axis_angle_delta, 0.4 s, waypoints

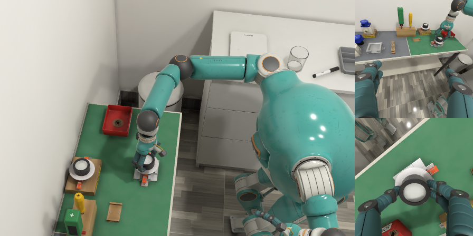R 560 -25 848, 0 1 -100, 71 71 1, 52, tips 0 -35 146, 12 34 147, -12 35 147. L 295 384 1034, 71 -40 -58, -46 -89 5, 126, tips 0 75 145, 12 -74 147, -12 -74 147. Base. Camera 673 905 2305, -14 -60 -79, -99 14 6

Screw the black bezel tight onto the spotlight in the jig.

right position: 0.0 -0.1 0.0; rotation: 0.00 0.01 -1.00 54.9; gripper: 3.6; thumb: 0.0 0.7 -0.1; index: 0.0 -0.6 -0.1; middle: 0.0 -0.8 -0.1
left position: 0.0 -0.1 0.1; rotation: 0.70 0.71 0.10 0.2
base: -0.1 0.0 0.0
